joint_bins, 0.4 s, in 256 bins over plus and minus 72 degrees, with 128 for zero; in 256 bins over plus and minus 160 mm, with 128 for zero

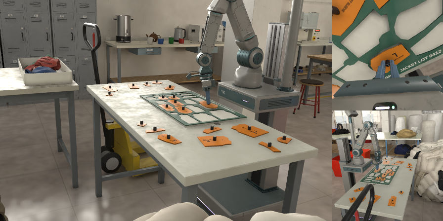R joints -4 24 -6 145 20 21 10, 318 12 861, -15 9 -98, -51 -86 0, 13. Torso joints 536. Base. Camera 1275 1430 1329, -43 -85 -30, -90 44 4

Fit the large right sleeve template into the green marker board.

129 131 130 128 129 125 127 0 128 128 128 128
